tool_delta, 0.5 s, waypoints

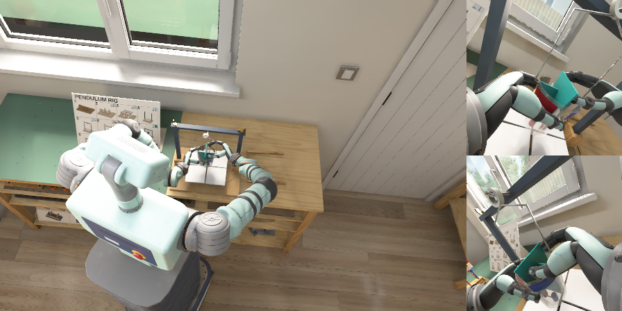R -15 1282 841, -96 29 4, 1 -10 100, 45, tips 12 10 105, 20 68 105, 5 68 105. L -42 1326 836, 93 25 28, 29 0 -96, 73, tips 11 4 105, 20 -82 106, 5 -80 106. Base. Camera 1486, 6 84 54, 100 -7 0

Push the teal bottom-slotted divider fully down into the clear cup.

R505500508500500500501t500500500i500500500m500501500 L501502506500500500485t503461499i499526500m499521497 B500500500
